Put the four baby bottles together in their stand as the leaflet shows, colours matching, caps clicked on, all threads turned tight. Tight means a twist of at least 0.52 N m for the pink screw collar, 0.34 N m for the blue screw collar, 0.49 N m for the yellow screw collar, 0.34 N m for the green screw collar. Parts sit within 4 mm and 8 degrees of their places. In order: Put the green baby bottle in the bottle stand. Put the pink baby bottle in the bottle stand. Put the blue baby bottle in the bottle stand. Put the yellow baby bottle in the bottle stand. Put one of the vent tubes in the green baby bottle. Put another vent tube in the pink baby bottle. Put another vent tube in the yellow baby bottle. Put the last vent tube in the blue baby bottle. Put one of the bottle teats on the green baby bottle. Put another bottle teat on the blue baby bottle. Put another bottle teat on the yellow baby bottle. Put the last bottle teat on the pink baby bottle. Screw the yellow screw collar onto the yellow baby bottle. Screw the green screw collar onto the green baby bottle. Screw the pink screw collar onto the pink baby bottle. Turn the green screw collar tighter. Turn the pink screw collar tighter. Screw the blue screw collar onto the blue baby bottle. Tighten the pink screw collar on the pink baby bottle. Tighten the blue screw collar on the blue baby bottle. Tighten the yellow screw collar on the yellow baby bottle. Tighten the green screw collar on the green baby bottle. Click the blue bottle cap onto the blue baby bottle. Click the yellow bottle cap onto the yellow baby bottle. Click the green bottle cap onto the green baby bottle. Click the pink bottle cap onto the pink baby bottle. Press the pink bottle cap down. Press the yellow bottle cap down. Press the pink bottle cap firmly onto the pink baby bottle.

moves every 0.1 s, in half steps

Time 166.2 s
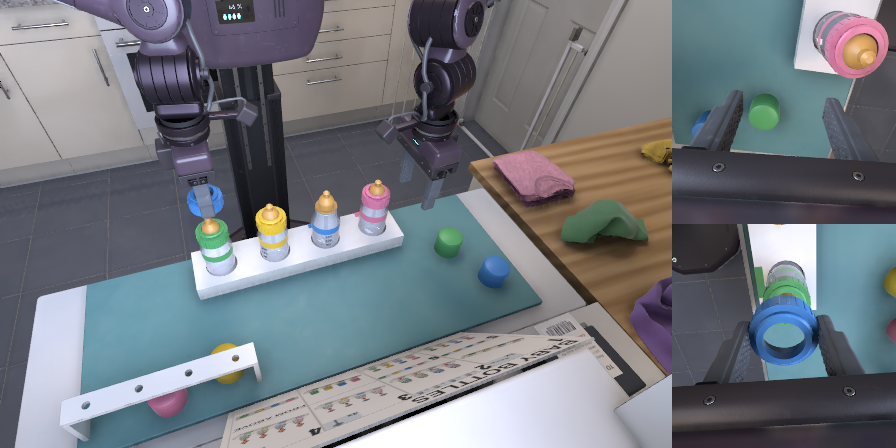C548 R455618360499600500543500410053e383523363 L542624376500600500454500589066e574525436

R586498533500428500500 L528498498501444498500
R588498534501428498500 L527498500501444498500
R586498533501428498500 L525498499498444499500
R586498533501426498500 L525498499500444500500
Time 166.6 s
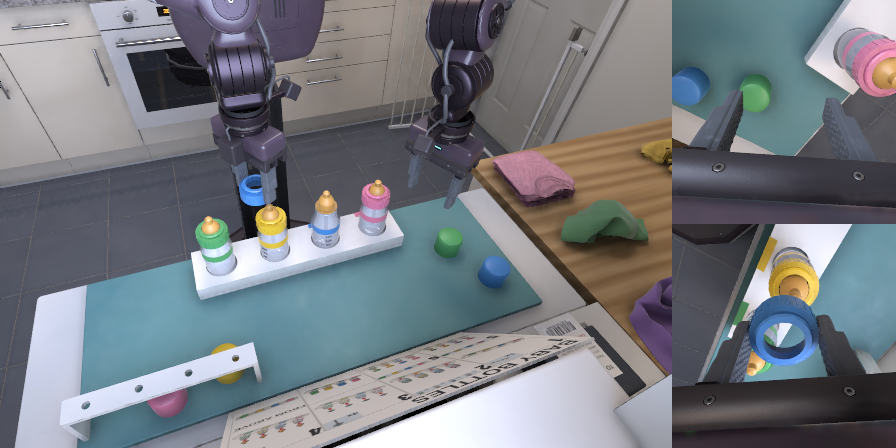C548 R474618368500600500584501446053e404520361 L548624375500600500421500561066e576527439

R586496533500426500500e595482511 L528498498500444500500
R586496533498428499500 L528500498500442500500
R582500532499430498500 L528502498500442500500
R578504531501434498500 L524504495500444500500e502508499
